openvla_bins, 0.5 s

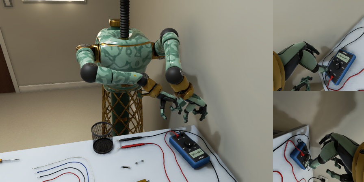R 155 104 801, 26 95 -18, 92 -19 34, 40, tips 14 2 101, 13 72 96, 5 36 62. L 211 104 702, -4 87 49, -98 7 -19, 31, tips 13 -9 104, 13 -69 105, 6 -37 62. Camera 588, 3 -87 -49

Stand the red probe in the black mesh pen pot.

109 125 98 157 185 153 42 129 141 125 129 119 128 128 128 128 131 66 93 128 128 128 100 128 128 128 128 128 128 128 128 128
